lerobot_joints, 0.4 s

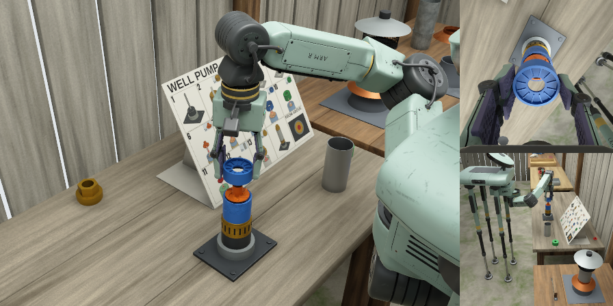R joints 57 109 -57 118 -56 107 -56, 562 47 209, 0 0 -100, -79 -62 0, 53. Torso joints 572. Base. Camera 4 546 740, 63 -54 -56, -64 -77 2
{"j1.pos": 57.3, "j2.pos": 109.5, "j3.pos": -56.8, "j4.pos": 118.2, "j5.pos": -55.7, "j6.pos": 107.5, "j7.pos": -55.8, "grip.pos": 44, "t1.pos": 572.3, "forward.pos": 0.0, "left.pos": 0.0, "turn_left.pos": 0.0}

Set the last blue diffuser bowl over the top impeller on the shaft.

{"j1.pos": 58.0, "j2.pos": 106.4, "j3.pos": -60.3, "j4.pos": 122.7, "j5.pos": -59.3, "j6.pos": 104.5, "j7.pos": -54.9, "grip.pos": 37, "t1.pos": 572.4, "forward.pos": -0.1, "left.pos": 0.0, "turn_left.pos": 0.0}
